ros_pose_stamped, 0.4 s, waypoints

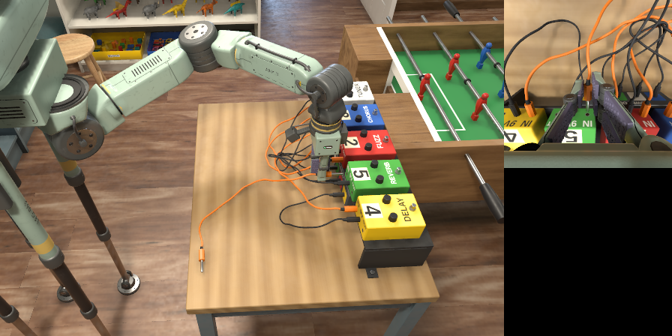R 798 -93 117, 5 0 -100, 3 100 0, 12. Base. Camera 583 -745 843, 5 68 -73, 100 -8 0
pose: {position: {x: 0.7976, y: -0.0932, z: 0.1168}, orientation: {x: 0.017, y: 1.000, z: -0.002, w: 0.025}}
gripper: {position: 0.0124}
base: {forward: 0.0000, left: 0.0000, turn_left: 0.000}

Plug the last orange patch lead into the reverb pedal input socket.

pose: {position: {x: 0.8138, y: -0.0928, z: 0.1169}, orientation: {x: 0.017, y: 1.000, z: -0.002, w: 0.024}}
gripper: {position: 0.0000}
base: {forward: -0.0001, left: 0.0001, turn_left: 0.000}
